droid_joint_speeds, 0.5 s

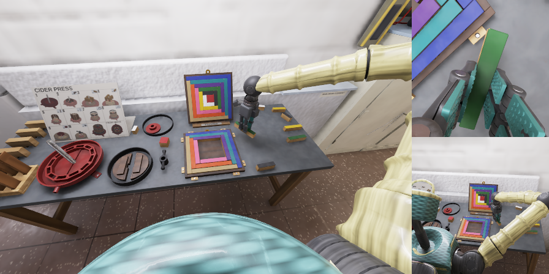R joints 128 48 39 113 -74 -65 17, 676 -298 807, -2 -3 -100, 53 -85 1, 21. Torso joints 499. Base. Camera 129 -11 1347, 68 -9 -73, -13 -99 0

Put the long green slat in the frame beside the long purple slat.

[0.00, -0.27, 0.05, 0.20, 0.09, 0.16, 1.04, 0.88, 0.001, 0.000, 0.000, 0.000]
